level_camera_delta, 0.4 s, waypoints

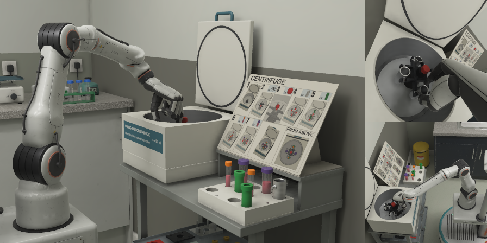R -56 364 1785, -1 100 -6, 100 1 -2, 18, tips 22 40 176, 21 94 178, 10 64 89, -14 60 80, -31 59 72. Base. Camera 531, 0 19 98, 100 0 0

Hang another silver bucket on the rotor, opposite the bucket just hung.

R505463494500500500501t500500500i500501500m500500502r500499501l501500501 B500500500
